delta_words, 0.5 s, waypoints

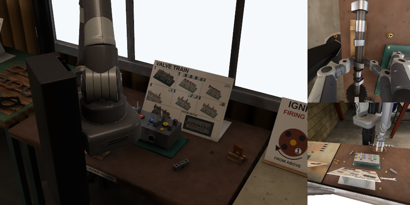R -264 957 1407, 0 100 1, 52 -1 85, 21, tips 0 -24 175, 30 104 173, 0 20 178, -30 105 172. Base. Camera 1078, 0 51 86, 100 0 0

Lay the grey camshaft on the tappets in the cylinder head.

R right 21 up 75 away 11 ccw 6 close 15t500533484i500504498m500452470r500494503 B500500500
